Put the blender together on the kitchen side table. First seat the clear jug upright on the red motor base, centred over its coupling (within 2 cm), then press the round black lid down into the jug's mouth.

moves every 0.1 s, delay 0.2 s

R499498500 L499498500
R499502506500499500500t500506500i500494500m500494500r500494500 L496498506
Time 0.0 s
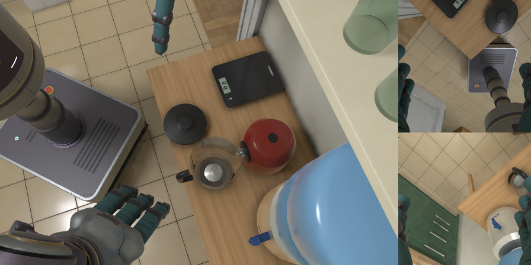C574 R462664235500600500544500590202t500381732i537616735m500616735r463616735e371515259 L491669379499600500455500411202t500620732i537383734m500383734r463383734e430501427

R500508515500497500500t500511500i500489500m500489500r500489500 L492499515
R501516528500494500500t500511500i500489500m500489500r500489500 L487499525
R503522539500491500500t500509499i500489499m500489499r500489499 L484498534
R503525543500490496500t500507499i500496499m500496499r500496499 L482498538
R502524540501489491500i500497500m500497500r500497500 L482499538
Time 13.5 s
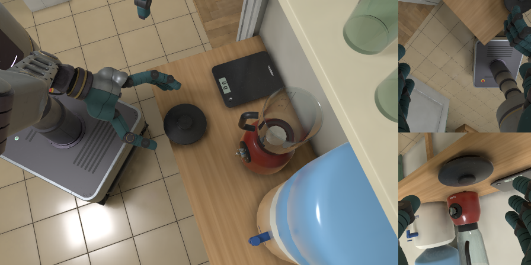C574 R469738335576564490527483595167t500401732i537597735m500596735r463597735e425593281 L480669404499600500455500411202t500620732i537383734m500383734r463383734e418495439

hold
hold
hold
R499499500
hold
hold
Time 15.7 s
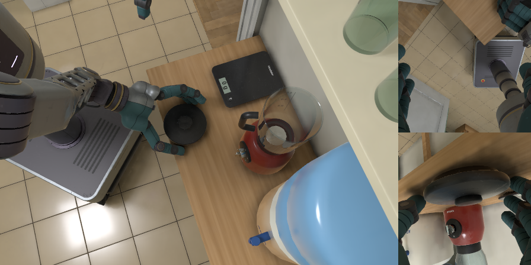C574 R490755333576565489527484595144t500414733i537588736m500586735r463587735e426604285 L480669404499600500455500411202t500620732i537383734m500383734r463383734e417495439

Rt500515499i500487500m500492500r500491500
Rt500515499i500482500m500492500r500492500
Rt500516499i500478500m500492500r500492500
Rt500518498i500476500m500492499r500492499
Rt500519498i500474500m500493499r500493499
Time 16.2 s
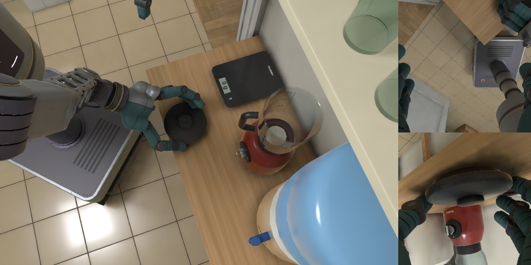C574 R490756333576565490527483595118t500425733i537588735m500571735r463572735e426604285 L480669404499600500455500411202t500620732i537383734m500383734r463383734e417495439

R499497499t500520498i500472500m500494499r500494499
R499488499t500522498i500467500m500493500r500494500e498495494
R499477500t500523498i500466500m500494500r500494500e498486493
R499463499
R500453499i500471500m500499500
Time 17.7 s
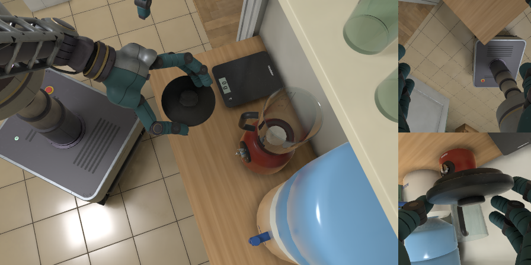C574 R495696329575565489530482594107t500427732i537589734m500562734r463563734e414551278 L480669404499600500455499411202t500620732i537383734m500383734r463383734e418496439

R522448488500502499500t500518499i500470501e476461503
R525450488500502499500t500519499i500469501e478467505
R530454487i500470501r500499500e482474506
R535459485500502500500i500471501e487481507
R541466484e495490508
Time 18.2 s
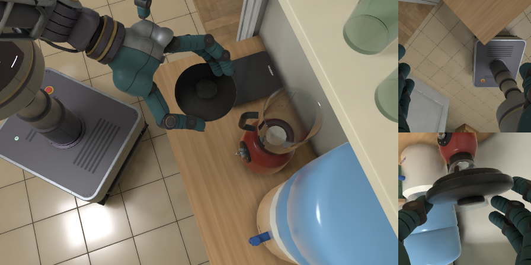C574 R507669323575565486532482593108t500426732i537589734m500562734r463562734e400527279 L480669404499600500455500411202t500620732i537383734m500383734r463383734e418496439

R545474484500502499500e504499509
R549483485499502498500e512509509
R550492487e519518510
R549501488500501499500e524524510
R546505490500501498500e525527509
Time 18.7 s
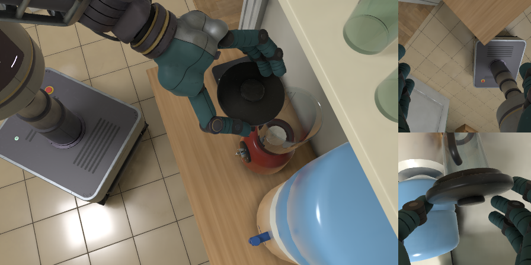C574 R532656314574565483536483592108t500426732i537589734m500562734r463562734e398522284 L480669404499600500455500411202t500620732i537383734m500383734r463383734e418495439

R535508492500501498500e522526507
R522507495e516521504
R509502498e509514500
Re505508498
hold
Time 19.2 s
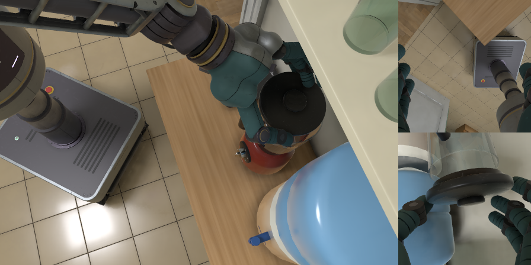C574 R553659310574565482537483591108t500426732i537589734m500562734r463562734e408532290 L481669404499600500455500411202t500620732i537383734m500383734r463383734e417495439

hold
hold
hold
R498499499
hold
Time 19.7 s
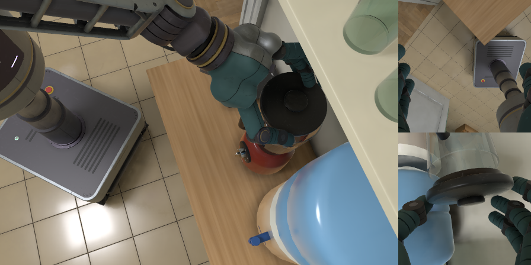C574 R553659310574564482537483591108t500426732i537589734m500562734r463562734e409533289 L480669404499600500455500411202t500620732i537383734m500383734r463383734e417495439

hold
hold
R503503497
R507508494
R506510495
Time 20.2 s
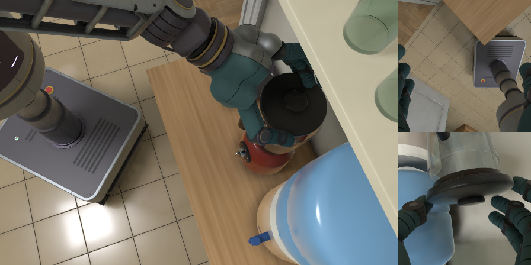C574 R553660310575564482537483591108t500426732i537589734m500562734r463562734e409533289 L480669404499600500455500411202t500620732i537383734m500383734r463383734e417495439

R502509497
R499509499
R498509499
R498510500
R498511499e507514497
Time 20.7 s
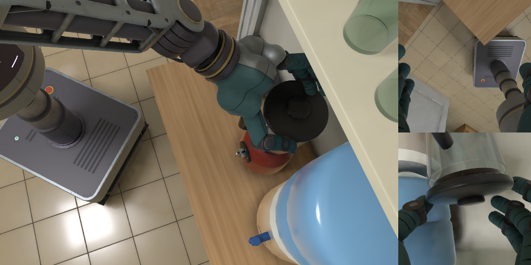C574 R556666309574564482537483591108t500426732i537589734m500562734r463562734e412538289 L480669404499600500455500411202t500620732i537383734m500383734r463383734e417495439

R498510499e506514497
R498509499t500518499i500472501e506512499
Re506510501
R498508499
hold
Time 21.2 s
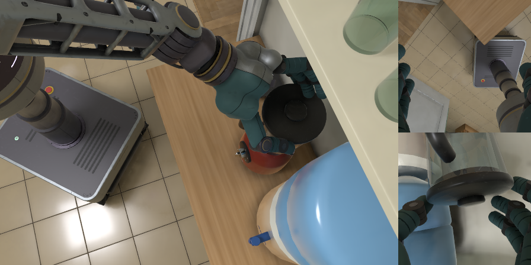C574 R556670308575563482537483591108t500427732i537589734m500563734r463562734e414542288 L480669404499600500455500411202t500620732i537383734m500383734r463383734e417495439

Rt500518499i500473501m500498500
Rt500514499i500480501
R498504500t500505500i500493501m500499500
R498501500t500499500i500500501m500500501r500501500
R498500500t500498500i500501500m500501500r500502500
Rt500498500i500501500m500502500r500503500
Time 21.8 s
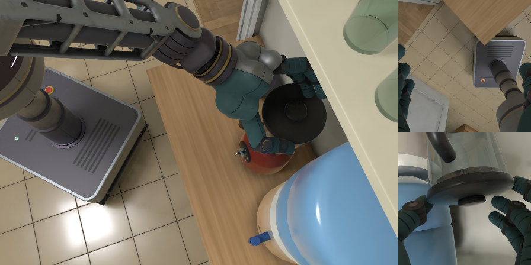C574 R556670308575563482537483591109t500426731i537591734m500563734r463562734e414542288 L480669404499600500455500411202t500620732i537383734m500383734r463383734e418495439

Rt500498500i500501500m500503500r500503500
Rt500494500i500504500m500509500r500507500
Rt500489500i500509500m500521500r500518500
Rt500485500i500515500m500525499r500523500
Rt500484500i500512501m500529499r500521500
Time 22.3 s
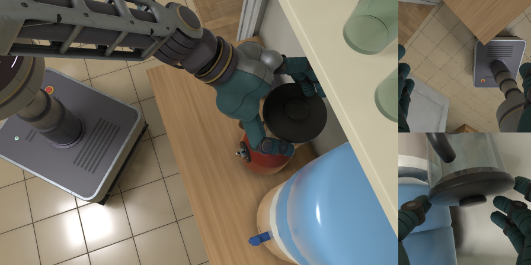C574 R556670308575564482537482591120t500422732i537595734m500570734r463568734e414542288 L480669404499600500455500411202t500620732i537383734m500383734r463383734e417495439

Ri500505501m500512501
Ri500498501m500501501
Rt500498500i500496500
Ri500495500
Ri500496500
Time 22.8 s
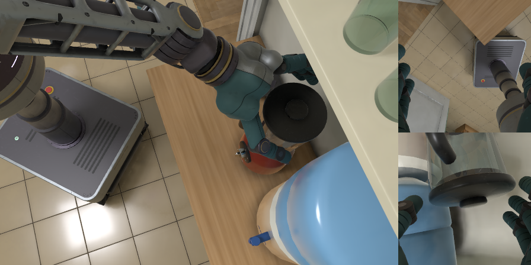C574 R556671309574564482537483591161t500405732i537607735m500595734r463592735e414542288 L480669404499600500455500411202t500620732i537383734m500383734r463383734e417495439

Ri500496500m500499500
Ri500496500
Ri500496500
Ri500496500
Ri500496500
R497497500t500496500i500501500m500504500r500505500
R493492501t500490500i500507500m500510500r500511500
R487486503t500491500i500506500m500509500
R475481506e489484497
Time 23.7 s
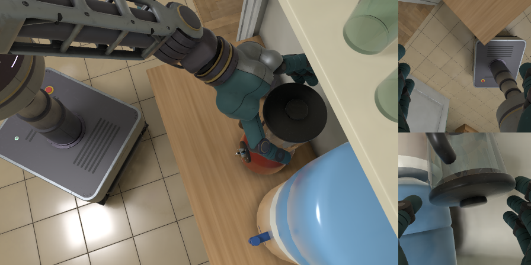C574 R555671309574564482537483591162t500403732i537597735m500594734r463593735e413541288 L480669404499600500455500411202t500620732i537383734m500383734r463383734e417495439

R463480508e485479495
R455481508e482476494
R452483509e481477495
R451488508e482479497
R454490508e484481499
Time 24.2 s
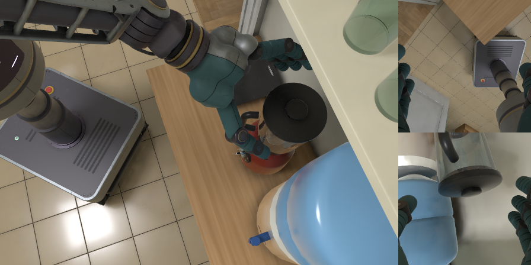C574 R541662313575564483536482592180t500394732i537603735m500603735r463603735e405530285 L480669404499600500455499411202t500620732i537383734m500383734r463383734e417495439

R465492506e489486500
R476495503e494492502
R487498501e498497503
Re501500503
hold
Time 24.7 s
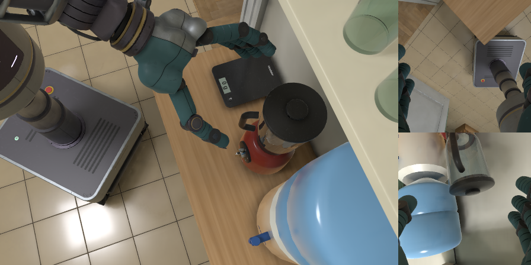C574 R520657317575563483536482592180t500394732i537603735m500603735r463603735e396520283 L480669404499600500455499411202t500620732i537383734m500383734r463383734e418495439

hold
hold
hold
R498497499
hold
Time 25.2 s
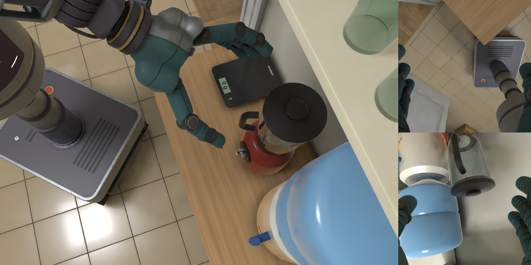C574 R519657317574564482537483591180t500394732i537603735m500603735r463603735e396520283 L480669404499600500455500411202t500620732i537383734m500383734r463383734e418495439

R498497500
hold
hold
hold
hold
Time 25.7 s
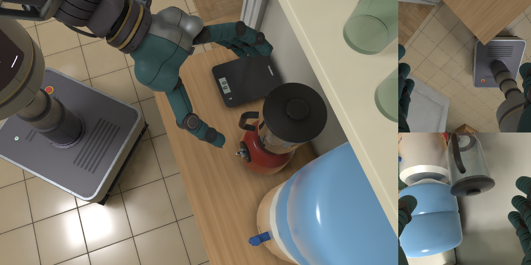C574 R519656317574564482537483591180t500394732i537603735m500603735r463603735e395519283 L480669404499600500455500411202t500620732i537383734m500383734r463383734e417495439

hold
hold
hold
hold
hold
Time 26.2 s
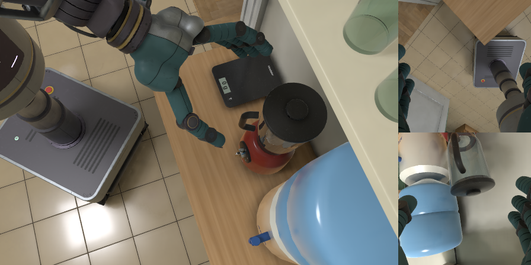C574 R519657317574564482537483591180t500394732i537603735m500603735r463603735e395519284 L480669404499600500455500411202t500620732i537383734m500383734r463383734e418495439

done
